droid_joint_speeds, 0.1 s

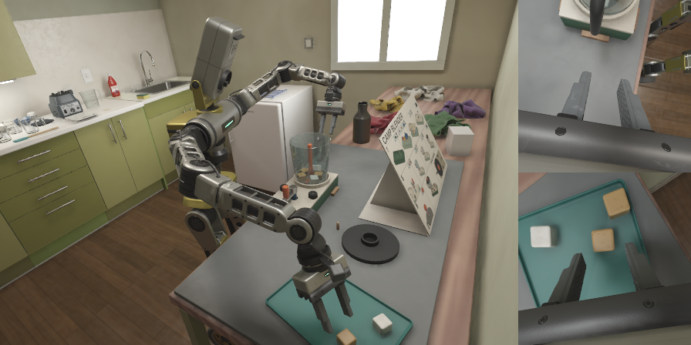R joints 100 55 -118 47 -86 56 31, 583 -585 1016, 35 -27 -89, -59 -80 1, 49. L joints 123 47 -123 88 -38 76 101, 459 189 1127, -14 -49 -86, -96 28 0, 33. Torso joints 474. Base. Camera 620 -995 1589, -34 82 -47, 94 32 -12

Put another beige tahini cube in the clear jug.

[-0.01, 0.00, 0.01, -0.03, 0.02, 0.00, -0.04, 0.56, 0.00, 0.00, 0.00, 0.01, 0.00, 0.00, 0.00, 0.70, 0.000, 0.000, 0.000, 0.00]
